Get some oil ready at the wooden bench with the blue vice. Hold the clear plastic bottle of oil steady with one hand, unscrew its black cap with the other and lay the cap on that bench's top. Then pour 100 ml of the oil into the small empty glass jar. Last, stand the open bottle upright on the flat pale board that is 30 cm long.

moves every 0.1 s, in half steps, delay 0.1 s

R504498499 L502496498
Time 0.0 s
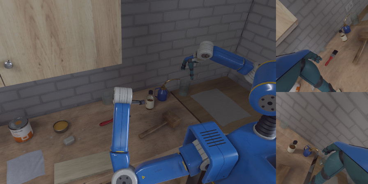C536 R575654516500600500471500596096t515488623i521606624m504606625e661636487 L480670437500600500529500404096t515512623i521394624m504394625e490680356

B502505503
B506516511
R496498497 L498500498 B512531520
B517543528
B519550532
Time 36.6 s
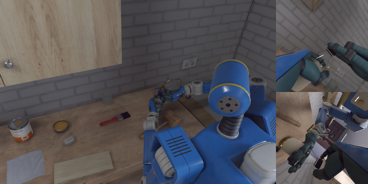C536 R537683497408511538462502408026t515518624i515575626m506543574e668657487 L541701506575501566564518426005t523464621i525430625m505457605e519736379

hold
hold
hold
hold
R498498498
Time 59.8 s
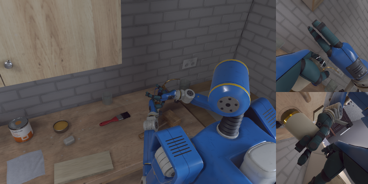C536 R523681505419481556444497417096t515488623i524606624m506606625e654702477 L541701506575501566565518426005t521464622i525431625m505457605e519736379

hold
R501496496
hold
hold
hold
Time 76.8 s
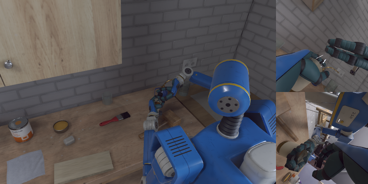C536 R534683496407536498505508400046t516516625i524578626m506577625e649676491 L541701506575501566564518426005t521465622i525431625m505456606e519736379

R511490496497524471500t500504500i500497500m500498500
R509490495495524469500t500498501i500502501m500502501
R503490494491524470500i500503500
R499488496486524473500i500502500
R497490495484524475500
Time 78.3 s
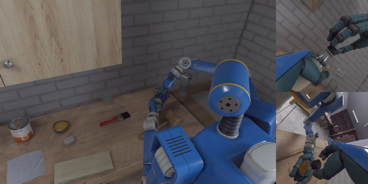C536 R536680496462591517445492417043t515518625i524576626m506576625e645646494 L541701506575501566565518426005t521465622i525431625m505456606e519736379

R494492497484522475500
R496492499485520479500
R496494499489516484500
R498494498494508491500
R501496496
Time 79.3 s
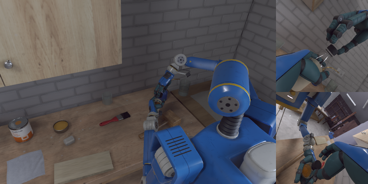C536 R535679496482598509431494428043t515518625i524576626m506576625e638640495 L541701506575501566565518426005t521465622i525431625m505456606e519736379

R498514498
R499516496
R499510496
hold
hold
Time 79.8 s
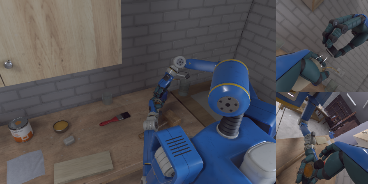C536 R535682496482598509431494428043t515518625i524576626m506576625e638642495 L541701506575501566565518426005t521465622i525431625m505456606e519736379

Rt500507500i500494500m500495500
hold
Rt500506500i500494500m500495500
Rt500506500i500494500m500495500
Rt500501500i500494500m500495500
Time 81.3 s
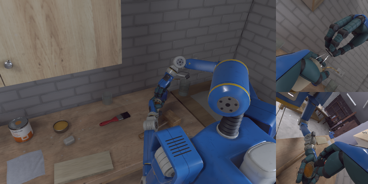C536 R535682496482598509431494428021t516526624i524561625m506563625e638642495 L540701506575501566565518426005t521465622i525431625m505457606e519736379

Rt502523493m499489495
Ri497488496
Rt502524493
R501496496502490498500
R501496496507472497500
R498496498511450496500
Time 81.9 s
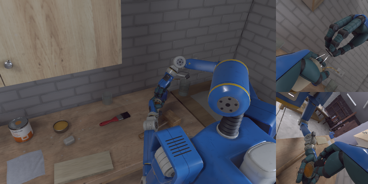C536 R535682496482598509432494427021t516526624i524561626m505563625e637642495 L541701506575501566564518426005t521465622i525431625m505457606e519736379

R498496498513430494500
R498498498516414491500t501527491i497486495m500488495
R499498496520398489500t501529489i497484494m500487494
R499496496522388490500
R497496493522382488500t501529490e395476471
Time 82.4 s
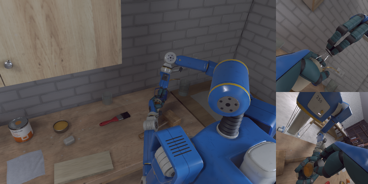C536 R535682497482598509487507401020t517526624i524561626m505563625e620642495 L540701506575501566565518426005t522465622i525431625m505457606e519736379

R497496493524382488500e407446463
R499496494524382488500e420418456
R501496496524382488500e438404448
R501496496522382488500e451402443
R501496496522382488500e471414448
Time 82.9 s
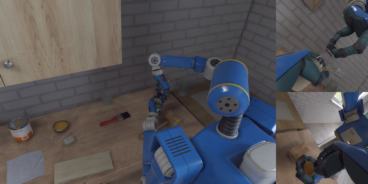C536 R535682496482598509576520439020t517527624i524561626m505563625e600628486 L540701506575500566565518426005t522464622i525431625m505456606e519736379

R503496496522380488500
R503498496522380490500e512454480
R502500498522380490500t500528490m500487495
R502498498522380490500
R503498496522382490500
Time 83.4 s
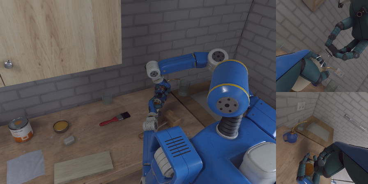C536 R535682496482598509593514535020t517527624i524561626m505563625e599613478 L540701506575500566565518426005t521464622i525431625m505456606e519736379

R503498494522380490500
R503498494522380490500
R503500494522380490500
R503500496520382489500
R503500494520380489500
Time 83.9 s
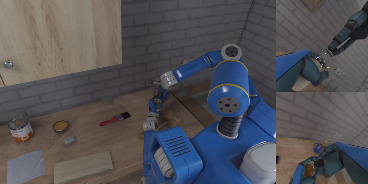C536 R535682497482598510530496595020t515527624i524561626m505563625e615607481 L540701506575500566565518426005t521464622i525431625m505456606e519736379

R503500496520380489500
R505500495522382490500e601522512
R505500495520388491500
R503496494516406493500
R503488494509444495500
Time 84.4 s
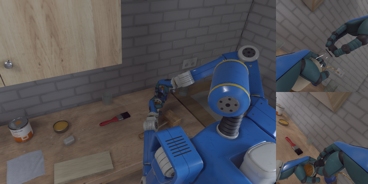C536 R535682496483598510430481568020t514527624i524561626m505564625e639611484 L541701506575501566565518426005t521465622i525431625m505456606e519736379

R503482494
R501486494500496502500t503526491
Rt503520494i498488496m501489495
R501498496500500500500
hold
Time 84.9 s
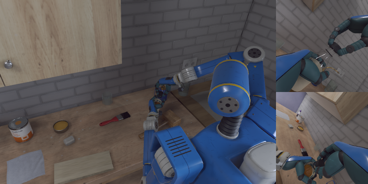C536 R535680496481598509415479548020t514527624i525561626m506564626e645611483 L541700506575501566565518426005t521464622i525431625m505457606e519736379

R503496496
R506480499e506486491
R516460503
R538458527t504520494
R560474553t504521494
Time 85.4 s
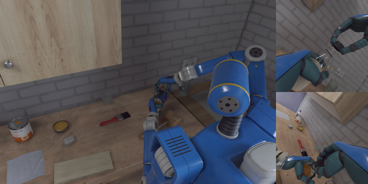C536 R536677497482598509415480548021t514526624i525560626m507564625e646609481 L540701506575501566565518426005t521464622i525431625m505457606e519736379

R572502574t504521494
R570526575498500498500
R556554565497500493500t503522493i496488495e523526506
R542578550495500491500t504525492i496486495m499488495e504526513
R532592538495500491500t504528490i496485494m499486494
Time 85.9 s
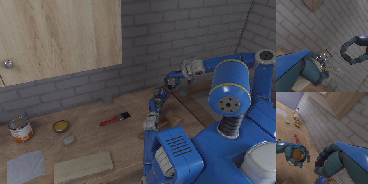C536 R552679512483598508414481548021t515526624i525560626m507563625e659613479 L541701506575501566564518426005t521464622i525431625m505457606e519736379

R528596537495500491500t504529490
R530596538496500489500
R532596538496502489500i498484494
R532598538495502491500e479538525
R532596538497500491500e477540524
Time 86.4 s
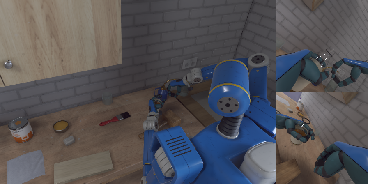C536 R559701521491600504413490549021t517526625i523561626m507562625e657622485 L541701506575501566565518426005t521464622i525431625m505457606e519736379

R532594538497500491500e478542522
R530594536495500491500e478550522
R524590527497500493500e474550522
R513582517499500496500t501530489i497485494
R505568505
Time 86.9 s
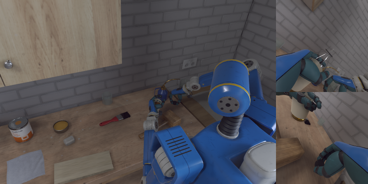C536 R567726531498600500413499549020t517526625i524560625m507562625e652633490 L541701506575501566565518426005t521464622i525431625m505457606e519736379

R502556498
R499540496
R499528496
R498516498
hold
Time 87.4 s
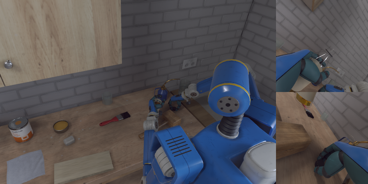C536 R569742533500600500413500549020t516526625i524560625m507563625e648641493 L541701506575501566565518426005t521464622i525431625m505457606e519736379

hold
hold
Rt502525491i497487495m499489495 L473500503498494502500
Rt501511497i499495498m499495498 L445502511497488504500
Rt500499500i500501500m500501500 L416502518495482503500e474494510
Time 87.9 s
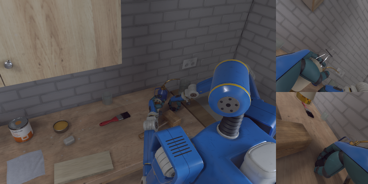C536 R569742533500600500413500549020t516526624i524560625m507563625e647642493 L539701506575502567565518426005t521464622i525431625m505457606e519736379

R501496496t500497500i500503500m501503500 L397504520495478505500e471492515
R501476496t500495500i500504500m501504500 L384504522495474505500e478492519
R507450497t500492500i500512500m500509500 L384504524495474505500
R527426497500506500500t499495500i500511500 L386502523493474505500
R554420495500514500500t499499500i500507500e554448473 L389502521493474507500
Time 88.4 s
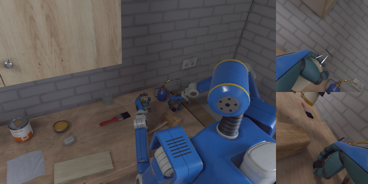C536 R569739533500600500413500549032t516520624i524567625m507568625e649639492 L514703513561507579577518439005t521464622i525431625m505457606e514734383

R582434496500522500500 L389504521493474507500
R600452497500526500500t500502500 L390504523495474507500
R612464499500528500500 L388504525495474507500
R614466500500528500500 L388504525493472505500
R610466497500528500500 L390504523493474505500
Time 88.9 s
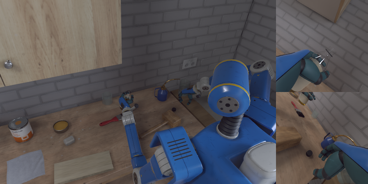C536 R589724533500600500423500564039t515520624i524574625m507574625e668630483 L485705520543514589587519455005t521464622i525431625m505457606e510731391

R610466497500528500500 L390504525493474505500
R610466499500528500500 L388504523495474507500
R610466499498528500500 L388504525495474507500
R610464499498528498500 L388504525493474507500
R608464499500528498500 L386502525493472505500
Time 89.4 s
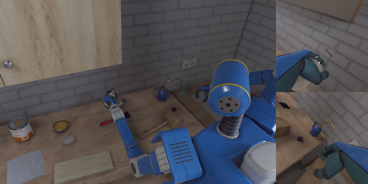C536 R617717533499600500441499580039t515520624i524574625m507574625e688629466 L457707527522520596594522474005t521464622i525431625m505457606e506724403

R594468498500524498500 L386504525493472505500
R571476498500518500500 L390504523493474505500
R539484499500510500500 L405502522495478505500
L426502517495482505500
L460500509
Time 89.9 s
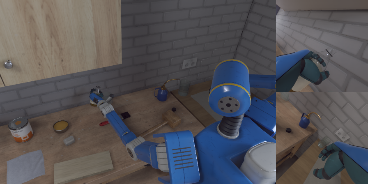C536 R637711533499600500456500590039t515520624i524574625m507574625e698632452 L429709534501525597597525493005t521464622i525431625m505457606e501710419

hold
hold
L501492494500498500500
hold
hold
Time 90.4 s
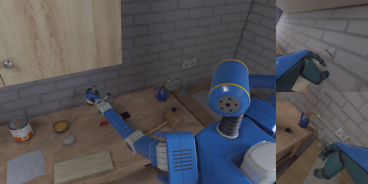C536 R637711533500600500456500590039t515520624i524574625m507574625e699632452 L424710535496526596596526497005t521464622i525431625m505457606e500705423

hold
hold
L499496496
hold
hold
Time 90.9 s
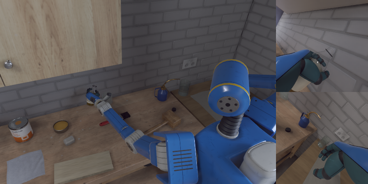C536 R637711533500600500456500590039t515520624i524574625m507574625e698632452 L424710535495526596597526498005t521464622i525431625m505457606e500705423

L499496496
hold
hold
hold
L505510497486500510500
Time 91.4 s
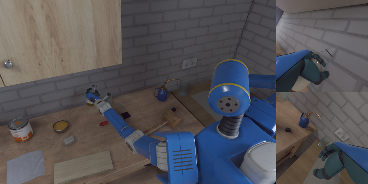C536 R637711533500600500456500590039t515520624i524574625m507574625e698632452 L424710535495526596597526498005t521464622i525431625m505457606e500705423

L510522500474500520500
L511528504467500525500
L509526506467500525500
L509526508467500525500
L507526505467500525500
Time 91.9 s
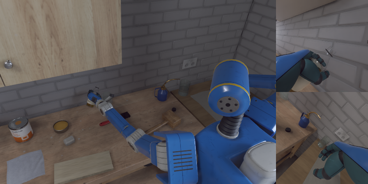C536 R637711533500600500456500590039t515520624i524574625m507574625e698632452 L425716536490543590592539491005t521464622i525431625m505457606e502704425

L506524503469500525500
L506524503469500525500
L504524503467500527500
L506522503467500525500
L506518501472500521500
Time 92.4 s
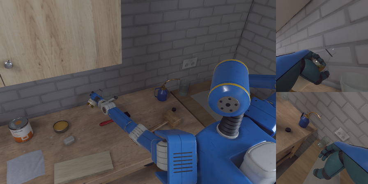C536 R637711533500600500456500590039t515520624i524574625m507574625e698632452 L426724538479562576581554479005t522464622i525431625m505457606e505700430

L502512498479498517500
L503510496481500515500
L505508497481500515500e509448532
L503510496477500516500
R499494496 L506502499477500516500
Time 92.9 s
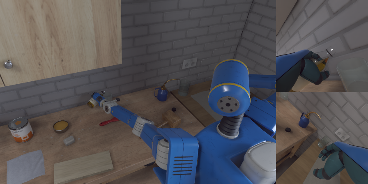C536 R637711534500600500456500590039t515520624i524574625m507574625e698632452 L426729538468571563572561468005t522464622i525431625m505457606e509691436

L505496495479500515500
L500492488481500513500
L496490487484500511500
L498490489486500510500
L497490491488498508500
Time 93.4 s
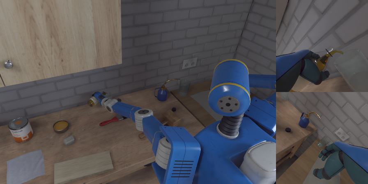C536 R637710533500600500456500590039t515520624i524574625m507574625e699632452 L427729538459575551564564457005t522464622i525431625m505457606e510682440

L499492492491500506500
L501492492493500503500
L501494492495500503500
hold
L499496494498500502500
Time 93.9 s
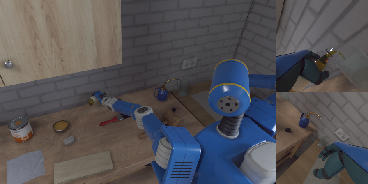C536 R637710533500600500456500590039t515520624i524574625m507574625e699632452 L426729537455576546561564453005t522464622i525431625m505457606e510679441

L499494494
L499494494498500502500
hold
hold
hold
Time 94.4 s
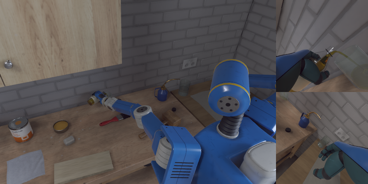C536 R637710533500600500456500590039t515520624i524574625m507574625e699632452 L426729537453577544560564452005t522464622i525431625m505457606e509679442

hold
hold
L501494492
hold
hold
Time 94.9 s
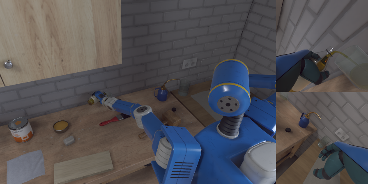C536 R637710533500600500456500590039t515520624i524574625m507574625e699632452 L426728537453577545560564452005t522464622i525431625m505457606e510679442

hold
hold
hold
hold
hold
